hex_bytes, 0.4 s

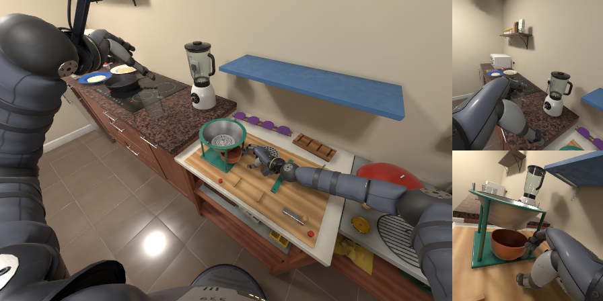R 101 556 469, -53 78 33, -19 -49 85, 56, tips 12 11 124, 21 82 126, 4 83 125, -10 43 56, -22 42 51. L -233 132 453, 40 63 66, 62 34 -70, 96, tips 15 12 123, 21 -106 124, 4 -106 125, -13 -107 122, -28 -104 102. Base. Camera 1482, 0 73 69, 100 0 0

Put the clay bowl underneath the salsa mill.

8057F984C7A483AB806A6800800800800800800800800800800800800800800800800800800800800800000800800800800800800800800800800800800800800800800800800
